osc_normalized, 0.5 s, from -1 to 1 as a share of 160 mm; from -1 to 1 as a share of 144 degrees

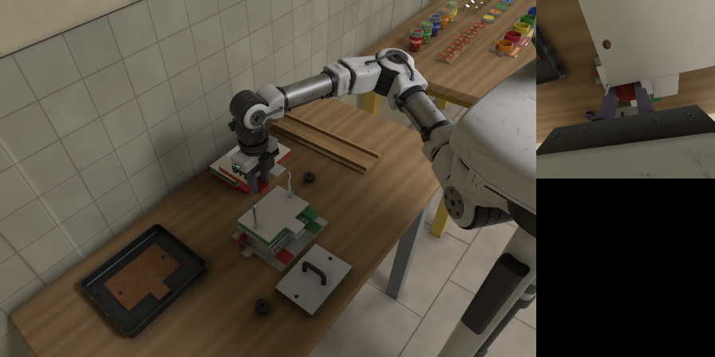R 644 228 160, 2 -2 -100, 20 -98 2, 29. Base. Camera 53 582 856, 60 -39 -70, -60 -80 -7

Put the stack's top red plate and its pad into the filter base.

[-0.561, 0.141, 0.135, -0.003, -0.005, -0.002, 1.00, 0.000, 0.000, 0.000]
